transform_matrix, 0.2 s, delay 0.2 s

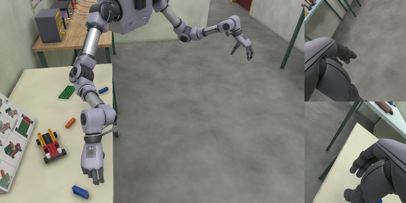R 492 -727 78, 3 -3 -100, 67 -74 5, 32, tips 15 24 124, 23 70 126, 5 70 125, -11 40 67, -27 37 60. L 592 425 134, 0 0 -100, -100 0 0, 96, tips 15 12 123, 26 -105 124, 5 -106 125, -16 -106 122, -40 -102 103. Base. Camera 962 -1016 846, -47 62 -62, 80 61 0
right matrix: 0.742 0.669 0.034 0.492 0.670 -0.742 -0.032 -0.727 0.004 0.046 -0.999 0.078; gripper: 0.032; thumb: 0.015 0.024 0.124; index: 0.023 0.070 0.126; middle: 0.005 0.070 0.125; ring: -0.011 0.040 0.067; little: -0.027 0.037 0.060
left matrix: 0.000 -1.000 0.000 0.592 -1.000 0.000 0.000 0.425 0.000 0.000 -1.000 0.134; gripper: 0.096; thumb: 0.015 0.012 0.123; index: 0.026 -0.105 0.124; middle: 0.005 -0.106 0.125; ring: -0.016 -0.106 0.122; little: -0.040 -0.102 0.103
base: 0.000 0.000 0.000

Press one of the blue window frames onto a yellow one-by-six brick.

right matrix: 0.910 0.414 0.024 0.466 0.414 -0.908 -0.061 -0.777 -0.003 0.065 -0.998 0.075; thumb: 0.015 0.023 0.124; index: 0.023 0.069 0.125
left matrix: -0.001 -1.000 0.001 0.592 -1.000 0.001 0.001 0.425 -0.001 -0.001 -1.000 0.134
